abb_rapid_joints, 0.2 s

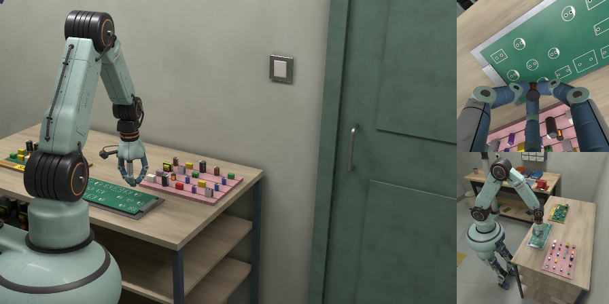R joints -14 25 119 -3 31 -12, 405 105 82, 1 0 -100, 87 49 1, 11, tips 0 -13 145, 11 7 146, -13 7 146. Torso joints 307. Base. Camera -924 -955 918, 81 43 -40, 47 -88 1
MoveAbsJ [-14.4,24.6,119.0,-3.3,30.6,-12.4], vmax, fine, tool0;
g_MoveTo 10.9;
Set_thumb [0.0,-12.9,145.2];
Set_index [11.0,7.1,145.7];
Set_middle [-12.6,6.9,145.8];
Set_torso [306.6];
Set_base [0.0,0.0,0.0];

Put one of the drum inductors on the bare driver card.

MoveAbsJ [-15.4,25.7,120.8,-3.2,28.1,-11.5], vmax, fine, tool0;
g_MoveTo 17.2;
Set_thumb [0.0,9.2,131.1];
Set_index [-16.3,-11.6,122.6];
Set_middle [18.1,-8.4,121.8];
Set_base [0.1,0.0,0.0];
